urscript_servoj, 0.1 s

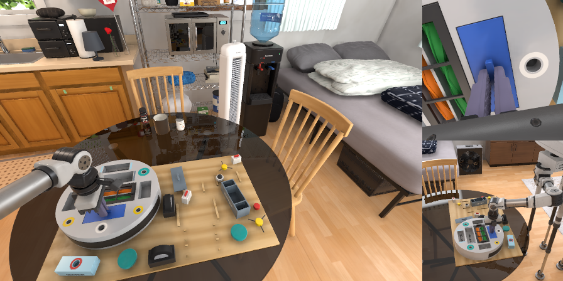R joints -69 101 101 105 82 76 67, 709 153 94, 1 -1 -100, -98 18 -1, 7. Torso joints 592. Base. Camera 246 -33 657, 74 -29 -61, -37 -93 0
servoj([-1.2081, 1.7624, 1.7673, 1.8241, 1.4227, 1.3282, 1.1761])
rq_move(240)
set_torso([0.592])
set_base([0.000, 0.000, 0.0000])

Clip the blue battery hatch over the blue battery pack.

servoj([-1.2028, 1.7543, 1.7827, 1.8201, 1.4279, 1.3243, 1.1758])
rq_move(255)
set_torso([0.590])
set_base([0.000, 0.000, -0.0001])
